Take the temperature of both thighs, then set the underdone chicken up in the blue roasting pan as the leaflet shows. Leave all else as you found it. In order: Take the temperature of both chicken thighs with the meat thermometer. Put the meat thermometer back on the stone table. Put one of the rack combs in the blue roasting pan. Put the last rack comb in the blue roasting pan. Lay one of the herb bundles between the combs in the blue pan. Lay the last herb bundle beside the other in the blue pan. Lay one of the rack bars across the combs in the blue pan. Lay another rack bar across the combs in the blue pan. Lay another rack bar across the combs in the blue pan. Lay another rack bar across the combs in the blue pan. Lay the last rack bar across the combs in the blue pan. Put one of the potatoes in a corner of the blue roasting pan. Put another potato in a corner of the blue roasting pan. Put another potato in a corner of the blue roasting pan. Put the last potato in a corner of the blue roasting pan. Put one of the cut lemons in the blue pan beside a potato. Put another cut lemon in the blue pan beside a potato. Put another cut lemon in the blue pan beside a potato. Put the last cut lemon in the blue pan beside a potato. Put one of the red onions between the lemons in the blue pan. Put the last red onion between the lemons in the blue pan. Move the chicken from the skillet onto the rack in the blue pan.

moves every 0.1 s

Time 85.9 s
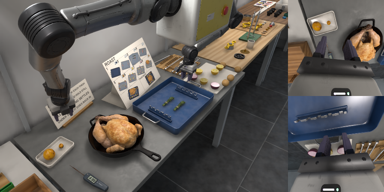C536 R571698565500600500423500564034e633613597 L417664436482595525581500558050e446552384

R518499553500499500500
R518498552
R518498552
R518498552
R518498553
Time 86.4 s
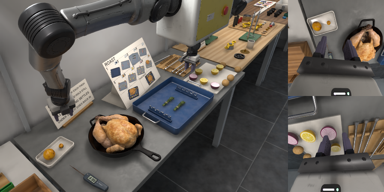C536 R580697592500600500422500563034e638596607 L417664436482595525581500558050e446552384

R518499552500499500500
R518499552
R518498552
R517498551
R514498541
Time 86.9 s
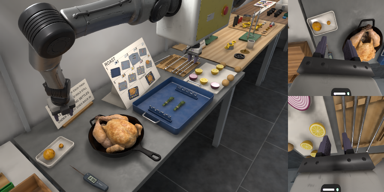C536 R589696619500600500422500562034e639586612 L417664436482595525581500558050e446552384

R510499528
R505500515500499500500
R502501507
R501500502
hold
hold
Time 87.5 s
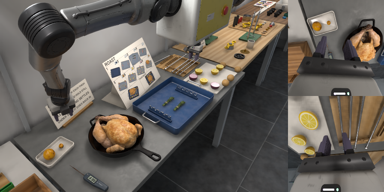C536 R591696625500600500421500562034e639584613 L417664436482595525581500558050e446552384

hold
R494516504500500500497
R489530508500500500496
R487534507
R492529505
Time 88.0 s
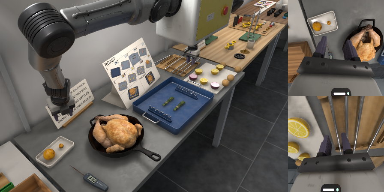C536 R587707628500600499421500562030e634593612 L417664436482595525581501558050e446552384

R498524503501500500497
R500520501
R500515500500500500497
R500510500
R500505500500501500497
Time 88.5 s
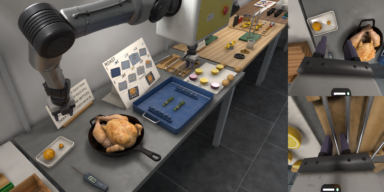C536 R587715628500600500421500562021e629601610 L417664436482595525581501558050e446552384

hold
R500500500500500500497
hold
hold
R500500500500500500481
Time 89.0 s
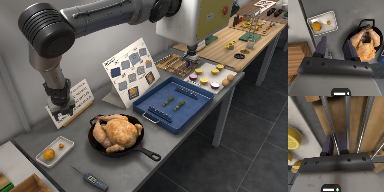C536 R587715628500600500422500562014e629601609 L417664436482595525581500558050e446552384

hold
hold
hold
R500497500
R500485500
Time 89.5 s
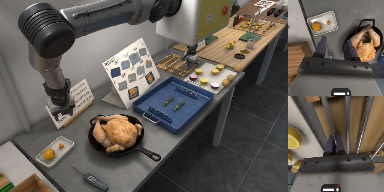C536 R587715628500600500422500562007e629601610 L417664436482595525581501558050e446552384

R500471499
R498463490
R495463477500500500500
R490476460
R487491449
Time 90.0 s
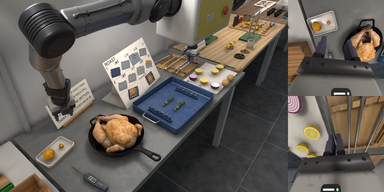C536 R585699616500600500422500562007e637590612 L417664436482595525581500558050e446552384

R485500443e500511494
R485501443500501500500e498515493
R486500444
R486500443
R486500443
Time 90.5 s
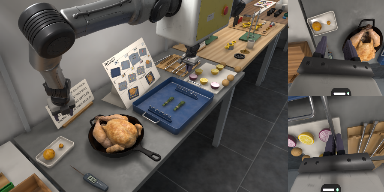C536 R577699587500600501422500563007e636598607 L417664436482595525581501558050e446552384

R486500444499501500500
R486500444
R486500443
R486500443
R486500444
